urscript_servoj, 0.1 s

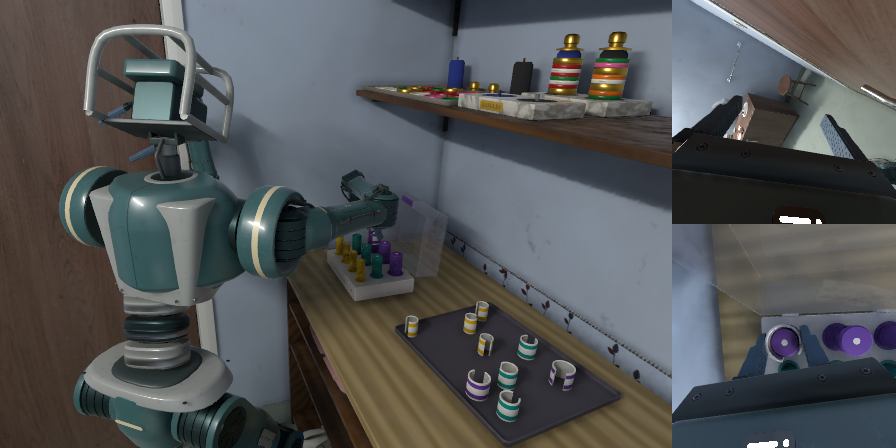R joints 85 28 -88 61 -119 82 78, 660 -271 113, 32 -30 -90, -68 -73 0, 44. L joints 67 -16 0 115 44 110 107, 243 329 451, -49 75 -44, 45 -22 -87, 110. Torso joints 347. Base. Camera -659 -573 667, 88 30 -36, 32 -95 1
servoj([1.4755, 0.4854, -1.5305, 1.0631, -2.0813, 1.4272, 1.3693]) # right
rq_move(154) # right
servoj([1.1717, -0.2727, -0.0072, 2.0086, 0.7598, 1.9234, 1.8756]) # left
rq_move(0) # left
set_torso([0.347])
set_base([0.000, 0.000, 0.0000])

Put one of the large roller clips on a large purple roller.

servoj([1.4368, 0.4786, -1.5401, 1.0482, -2.0999, 1.3858, 1.3826]) # right
rq_move(163) # right
